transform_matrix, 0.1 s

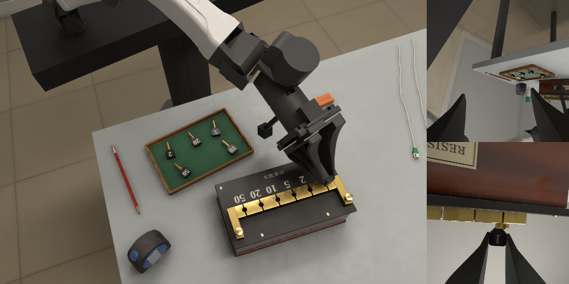R 712 -34 105, 94 9 -32, -9 100 0, 20. L 214 92 154, 37 -71 -60, 77 59 -22, 75. Camera 848 -293 648, -46 20 -87, 48 88 -5
right matrix: -0.321 -0.092 0.943 0.712 -0.025 0.996 0.088 -0.034 -0.947 0.005 -0.322 0.105; gripper: 0.020
left matrix: -0.514 0.775 0.368 0.214 0.386 0.592 -0.707 0.092 -0.766 -0.221 -0.604 0.154; gripper: 0.075

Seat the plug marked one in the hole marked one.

right matrix: -0.219 -0.081 0.972 0.713 -0.021 0.997 0.079 -0.034 -0.976 -0.003 -0.220 0.104; gripper: 0.009
left matrix: -0.514 0.775 0.368 0.214 0.386 0.592 -0.707 0.092 -0.766 -0.222 -0.604 0.154
